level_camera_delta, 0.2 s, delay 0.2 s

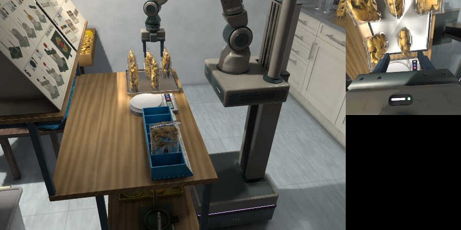R -88 560 1391, 0 100 0, 99 0 13, 69. Base. Camera 747, 1 55 84, 100 -1 0

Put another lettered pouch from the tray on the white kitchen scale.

R504557503500502500500 B500500500
